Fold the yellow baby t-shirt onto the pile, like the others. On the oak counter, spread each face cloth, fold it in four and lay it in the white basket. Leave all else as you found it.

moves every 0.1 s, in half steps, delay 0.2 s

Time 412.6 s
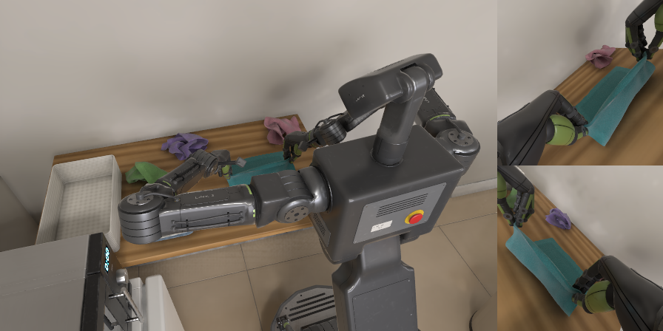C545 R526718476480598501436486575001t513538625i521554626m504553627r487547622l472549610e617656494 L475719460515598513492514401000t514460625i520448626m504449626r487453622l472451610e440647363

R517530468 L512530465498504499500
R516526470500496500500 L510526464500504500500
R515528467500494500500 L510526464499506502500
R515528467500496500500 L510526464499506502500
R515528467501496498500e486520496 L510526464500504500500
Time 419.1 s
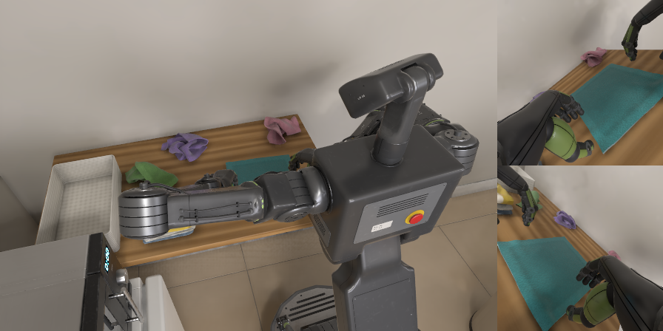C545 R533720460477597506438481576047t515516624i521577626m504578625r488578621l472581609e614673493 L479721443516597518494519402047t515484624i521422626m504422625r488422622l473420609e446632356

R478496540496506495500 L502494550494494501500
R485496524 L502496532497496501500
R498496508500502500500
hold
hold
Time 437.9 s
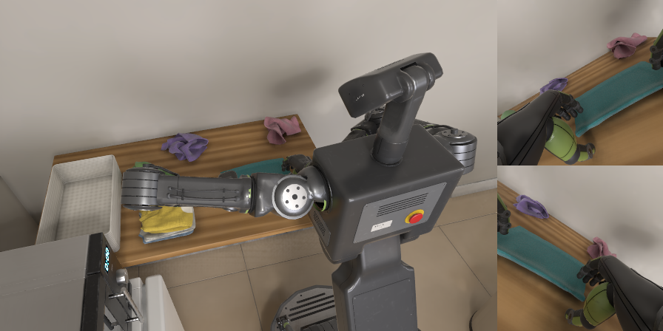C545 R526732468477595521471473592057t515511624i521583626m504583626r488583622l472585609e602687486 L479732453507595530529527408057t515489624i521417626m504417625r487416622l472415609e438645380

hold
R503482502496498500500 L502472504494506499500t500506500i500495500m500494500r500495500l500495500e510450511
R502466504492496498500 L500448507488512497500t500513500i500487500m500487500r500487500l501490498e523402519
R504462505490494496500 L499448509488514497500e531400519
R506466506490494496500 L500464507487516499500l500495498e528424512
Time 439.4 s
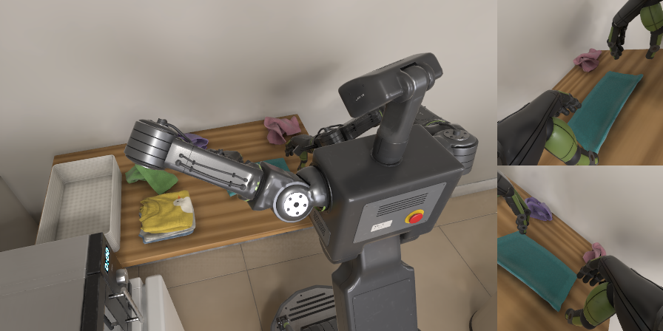C545 R531718475482598507457485589057t515511624i521583626m504583626r488583622l472585609e614676492 L482720460512599510478512403083t515502624i521404626m504404625r487404622l472403606e447619387

R528488527498494496500 L518496516496528502500
R528488527499494497500e543476503 L517496518498528503500
R528490524500492496500 L517494515498528503500
R528490524500492496500 L518496513497528505500
R525490525499492497500 L518496513498528503500
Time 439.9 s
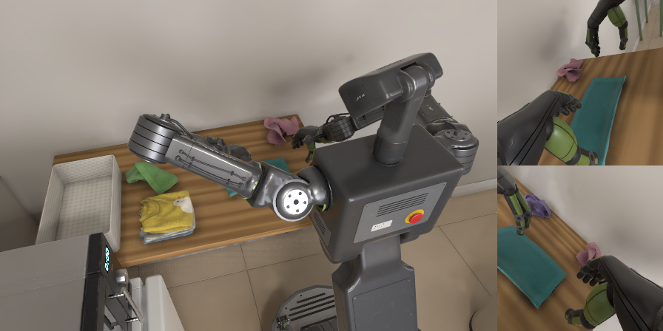C545 R538715483485599505450488586057t515511624i521583626m504583626r488583622l472585609e626671493 L485719465511599503453508412083t515502624i521404626m504404625r487404622l472403606e447621393

R523490524499492497500 L518498513500530504500
R521490523500492496500 L518498513500528504500
R522492521500492496500 L519498512501528503500
R524492522502494497500 L522500511502528504500
R524490522502494497500 L522502511502528504500
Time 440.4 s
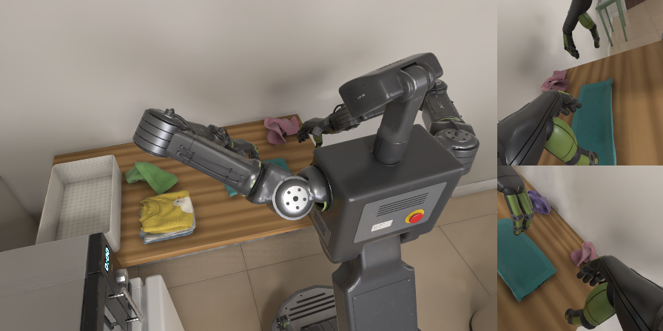C545 R544713490488599504443490581057t515511624i521583626m504583626r488583622l472585609e637667492 L490719468507600499430504428083t515502624i521404626m504404625r487404622l472403606e447623400

R521490523502492497500 L522502514502530504500e500520531
R521492523502492497500 L523502512502530504500e502520532
R521494523502492497500 L523502512502528504500e505516534
R522494521502492497500 L525504513502528504500
R523492524502492497500 L526504511501528503500
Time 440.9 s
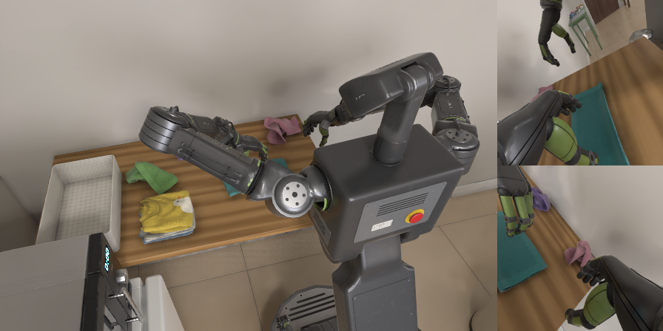C545 R550711496492600505437491577057t515511624i521583626m504583626r488583622l472585609e645664491 L495720472503600499413503451083t515502624i521404626m504404625r487404622l472403606e447627408

R521494523502492497500 L524504510501526503500
R513496513 L515502507501516503500
hold
hold
hold
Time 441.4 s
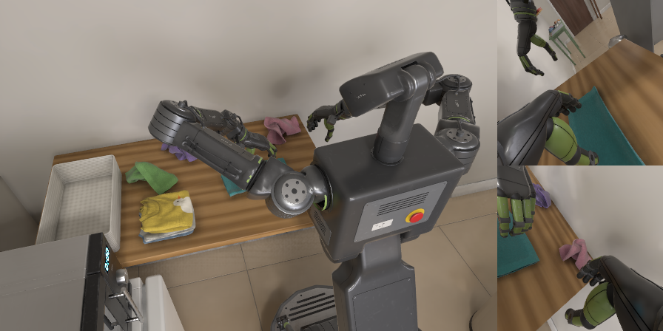C545 R555710502494600506432491573057t515511624i521583626m504583626r488583622l472585609e651662488 L500721475500600500405500470083t515502624i521404626m504404625r487404622l472403606e450629416

hold
hold
R500498496 L501496498
hold
L499498497
hold
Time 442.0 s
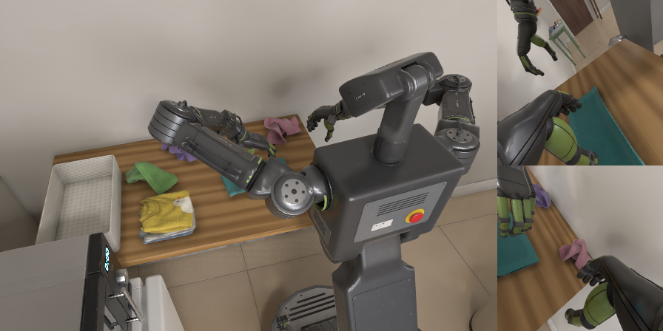C545 R554710501494600506432491573057t515511624i521583626m504583626r488583622l472585609e651662488 L500721475500600500405500470083t515502624i521404626m504404625r487404622l472403606e450629416

hold
hold
L501496498
L497492501504496498500
L493488503508490495500
L489482507509486494500e494494480
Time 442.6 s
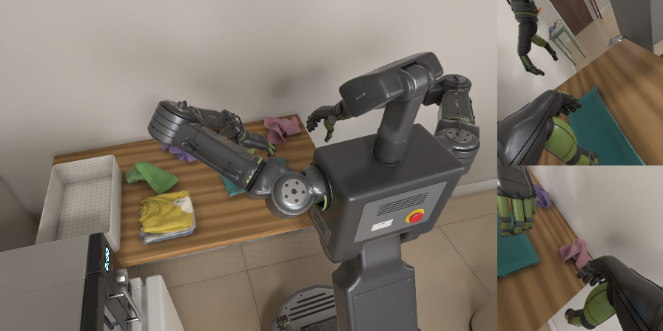C545 R554710501494600506432491573057t515511624i521583626m504583626r488583622l472585609e651662488 L499721475501600500405500470083t515502624i521404626m504404625r487404622l472403606e450629416

L482476510510480492500e494490475
L477470511513476490500e488492462
L471466513516472489500e484496453
L463464515519466488500e485498448
L456462515520460486500e484500441
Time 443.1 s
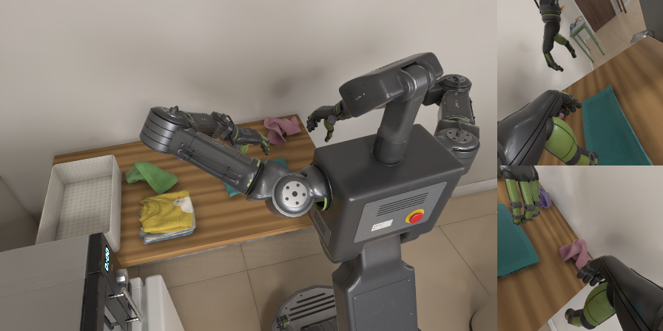C545 R554710501494600506432491573057t515511624i521583626m504583626r488583622l472585609e651662488 L494715479508599511412512454083t515502624i521404626m504404625r487404622l472403606e447628408

L447460514520454486500e483506436
L441462508519450484500e484514431
L437466503518446483500e484522427
L436476494513444482500e487532426
L438488483507444481500
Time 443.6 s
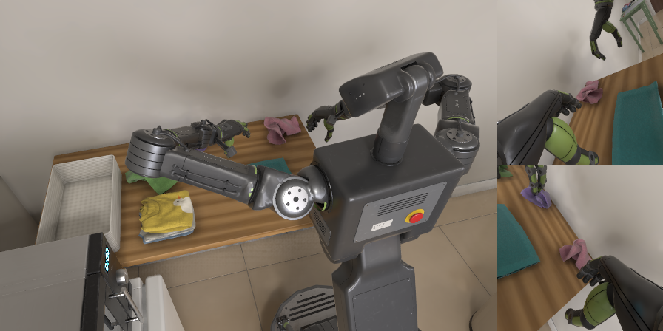C545 R554710501494600506432491573057t515511624i521583626m504583626r488583622l472585609e651662488 L480705483512593534442534426083t515502624i521404626m504404625r487404622l472403606e443629391

L445502475499444478500
L457514471495446478500e493554442
L468520468488452481500e495564447
L473518472485460486500e497558458
Re499490502 L470508479484468495500e499542476
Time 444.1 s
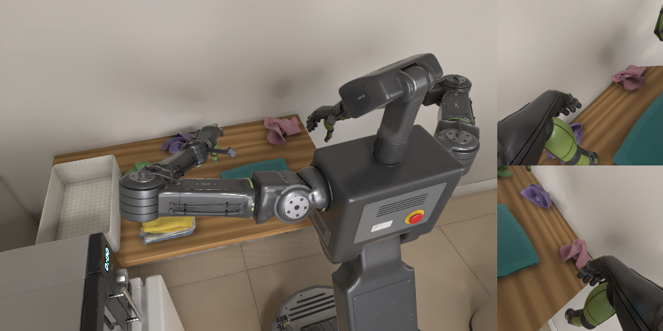C545 R554710501494600506432491573057t515511624i521583626m504583626r488583622l472585609e651662488 L466705479510590542490543410083t515502624i521404626m504404625r487404622l472403606e440640371

L468500483484472499500e499534483
L472498481482476503500e499532486
L480500479480480502500e499536494
L491502476477486500500
L505506477474498500500
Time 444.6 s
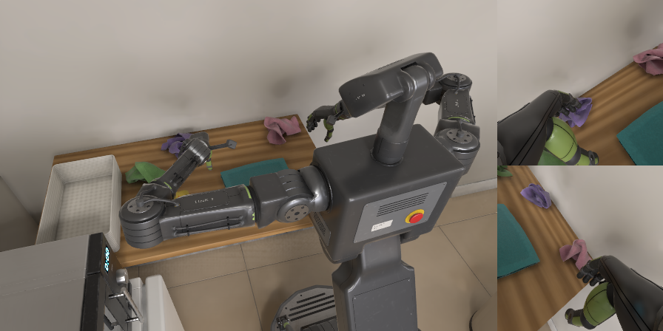C545 R554710501494600506432491573057t515511624i521583626m504583626r488583622l472585609e651660489 L457708473504595530520528406083t515502624i521404626m504404625r487404622l472403606e439653364

L521522480471514501500e496552521
L535532489473530502500
L548534499476546501500e498558541
L555534506481552500500e501556545
R503498499 L558526509487556499500e502544550
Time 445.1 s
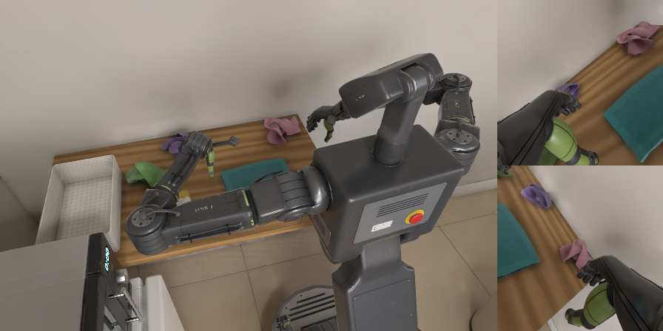C545 R554710501494600506432491573057t515511624i521583626m504583626r488583622l472585609e651661489 L461714468504600503510503401083t515502624i521404626m504404625r487404622l472403606e439665367

L561518512491558499500e503534553
L561510512496558500500e504530551
L561506512498558499500e505526553
L559502511501558498500e507522554
L556498511503554499500e508516552
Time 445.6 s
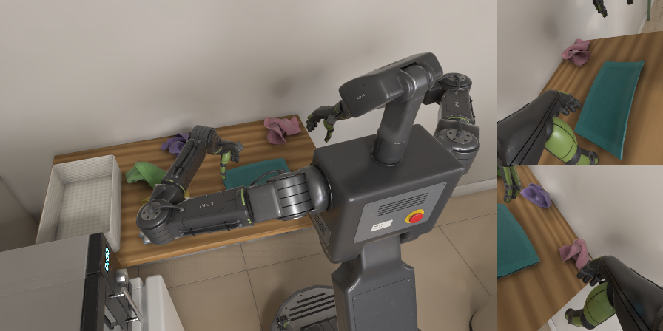C545 R554710501494600506432491573057t515511624i521583626m504583626r488583622l472585609e651661489 L475720470503600491463493408083t515502624i521404626m504404625r487404622l472403606e439676381

L552494511504552500500e508512552
L549492509506548499500e508506547
L545492507506544499500e509506543
L539490505506540499500e508502537
L535490505507534497500e506500532
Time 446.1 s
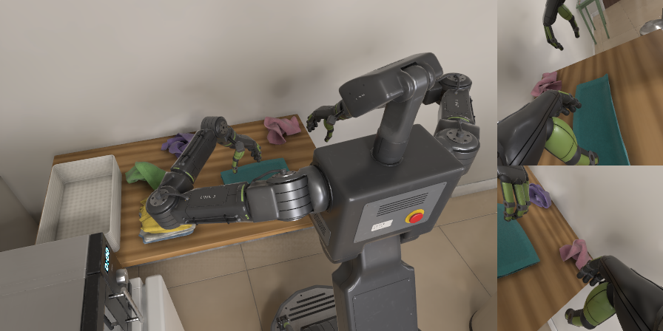C545 R554710501494600506432491573057t515511624i521583626m504583626r488583622l472585609e651661489 L491720474499600494419496441083t515502624i521404626m504404625r487404622l472403606e441680395

L528490503507528497500e507498528
L522492502506522499500e506496525
L518494502503516499500
L512494500503510499500
L506496499500506500500
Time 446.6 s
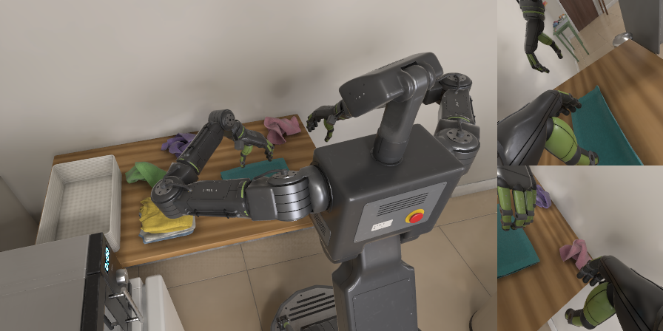C545 R554710501494600506432491573057t515511624i521583626m504583626r488583622l472585609e651660489 L499718475500600499406500466083t515502624i521404626m504404625r487404622l472403606e443680403

hold
L501498498500500500500
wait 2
L501514498
L503530499
L503536499
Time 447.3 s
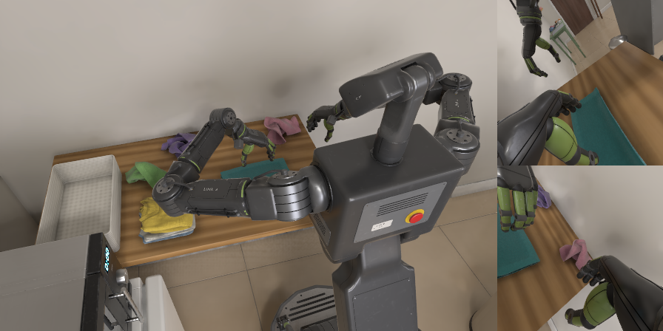C545 R554710501494600506432491573057t515511624i521583626m504583626r488583622l472585609e651661489 L500717476500600500405500470083t515502624i521404626m504404625r487404622l472403606e444680405

L501534498
L502532497
L501532498
L501534498
L501532498
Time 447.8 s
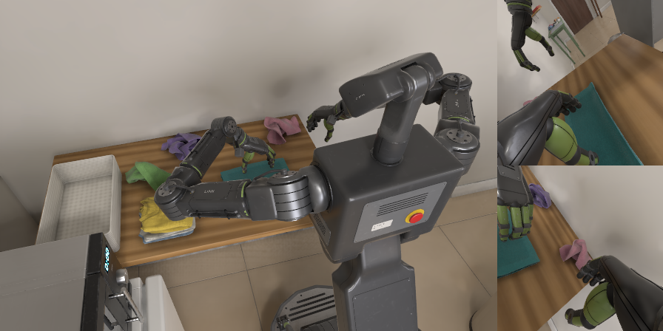C545 R554710501494600506432491573057t515511624i521583626m504583626r488583622l472585609e651661489 L500726476500600500405500470083t515502624i521404626m504404625r487404622l472403606e445684404

L501518498
L501504498
hold
hold
L501502498
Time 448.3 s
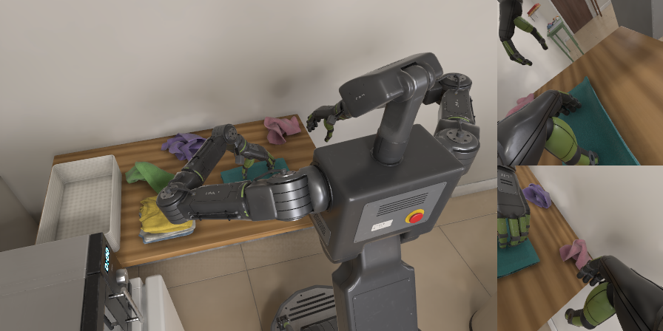C545 R554710501494600506432491573057t515511624i521583626m504583626r488583622l472585609e651661489 L500733476500600500405500470083t515502624i521404626m504404625r487404622l472403606e445686403

L501506498
L504508498
L504508498
L501504498
hold
hold
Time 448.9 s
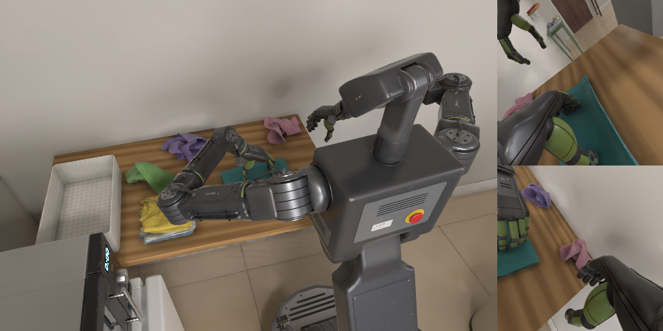C545 R554710501494600506432491573057t515511624i521583626m504583626r488583622l472585609e651661489 L500735476500600500405500470083t515502624i521404626m504404625r487404622l472403606e446687403

L501502498t500500501
L501504498
Li500501500
hold
Lr500504500l501503501
Lt500496500i500502500m500502500r500506500l501505502
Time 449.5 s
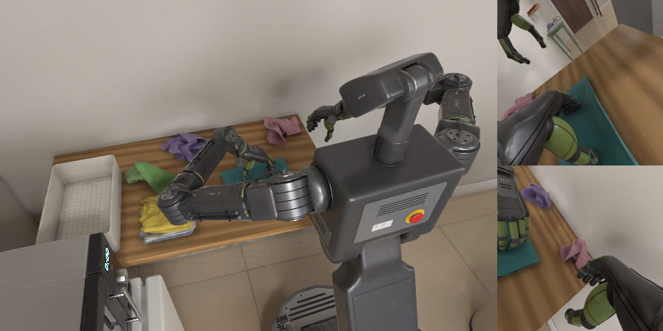C545 R554710501494600506432491573057t515511624i521583626m504583626r488583622l472585609e651661489 L500736476500600500405500470083t515502625i521404625m504404625r487404622l472403606e446687403

Lt500491501i500505501m500503500
Lt500483501i500509501m500505500
Lt501480500i499511501m500507500r500502500l500502501
Li499510500m500506500r500502500
Lt501487499i500509500m500507500r500505500l500504501
Lt501487498i500512499m500510500r500509500l500509501
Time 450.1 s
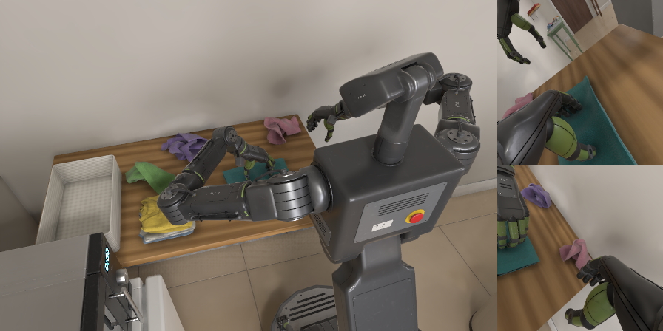C545 R554710501494600506432491573057t515511624i521583626m504583626r488583622l472585609e651661489 L500735476500600500405500470065t515489626i521411626m504409625r487410622l473408608e446687403

Lt501486496i500513498m500512499r500511500l500511500
Lt501486496i500514498m500513499r500512500l500512500
Lt500489497i500512498m500511499r500511500l500510500
Lt500492498i500509499m500509500r500509500l500508500
Lt500493499i500508499m500507500r500507500l500506500
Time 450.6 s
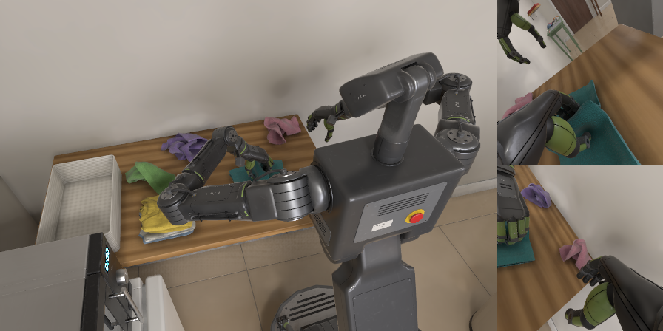C545 R554710501494600506432491573057t515511624i521583626m504583626r488583622l472585609e651661489 L500736476500600500405500470029t516469622i521427625m504424624r488422622l473422609e446687403

Lt500493499i500507499m500506500r500506500l500505500
L501502498t500493498i500507499m500505500r500506500l500505500
Lt500492498i500507499m500505500r500506500l500505500
Lt501491497i500508498m500505499r500505500l500504500
L499502497i500508498m500505499l500503500
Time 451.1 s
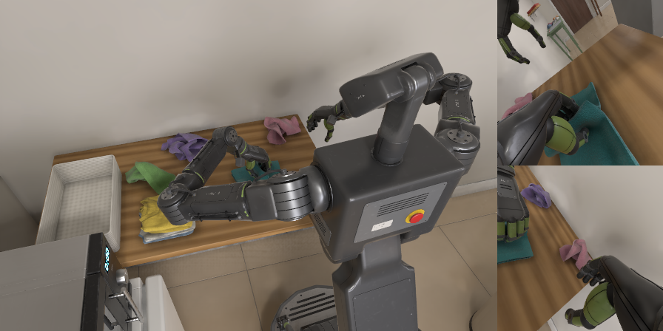C545 R554710501494600506432491573057t515511624i521583626m504583626r488583622l472585609e651661489 L500736476500600500405500470013t516463621i521436624m504434624r487434622l473433609e446687403

Lt501490497i500508498r500503499l500503500
Lm500504499r500503499
Li499509498m500504499l500502500
Lt500489497m500505499r500503500
hold
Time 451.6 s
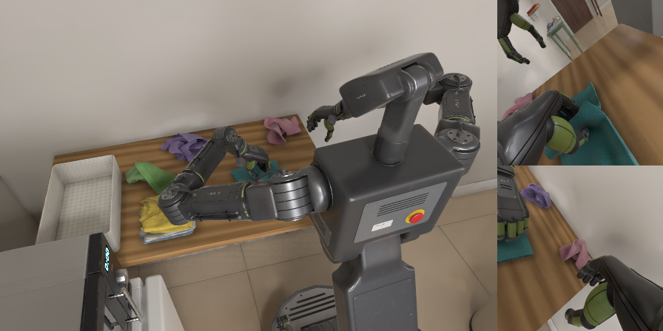C545 R554710501494600506432491573057t515511624i521583626m504583626r488583622l472585609e651661489 L500736476500600500405500470010t516463622i521437625m504438624r487439622l472439609e446687403

Lt501488496i500510497r500503500l500501500
Lm500505499r500503499l500502500
hold
Lr501503499
Lt501487495i500511497m501505498
hold
hold
Ll500501500
Lr500503500
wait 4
L499490497
L499478497
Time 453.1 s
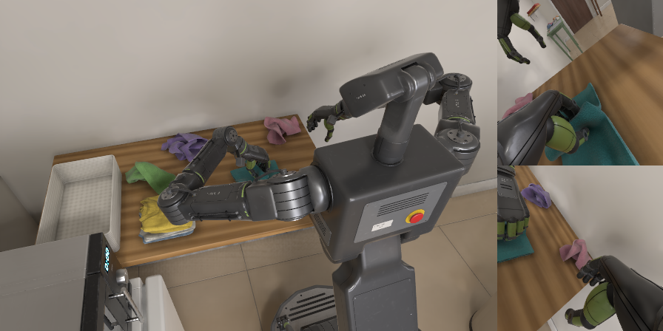C545 R554710501494600506432491573057t515511624i521583626m504583626r488583622l472585609e651661489 L500736476500600500405500470009t517463622i521438625m505439625r487442622l472442609e446687403

L499472497i499511497m500505499
L502470497
L501468498t500486495m500506498
L501468498i499511496r500502499l500501500
L501468498t501485495m500506498
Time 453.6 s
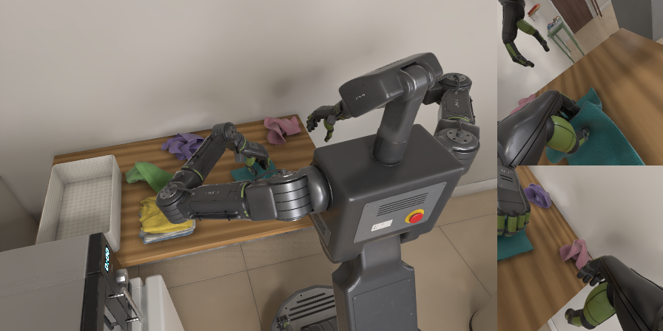C545 R554710501494600506432491573057t515511624i521583626m504583626r488583622l472585609e651661489 L500731476500600500405500470009t517463623i521438625m505440625r488443622l472442609e445685403

L501468498e496484507
L501470498
L501470498i500512497r500502500
L503470499l500501500
L503470499t501484494i500512496
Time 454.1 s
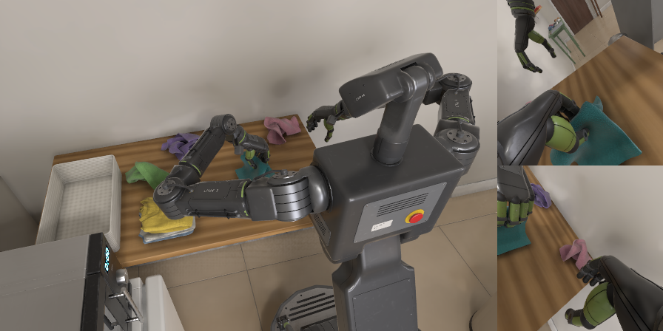C545 R554710501494600506432491573057t515511624i521583626m504583626r488583622l472585609e651661489 L500723476500600500405500470009t516463623i521438625m504440625r487443622l472443609e444682404

L501470498i499512496m500506498r500503499
L501470498
L501470498
L502472497t501483494m500506497l500501500
L503482499
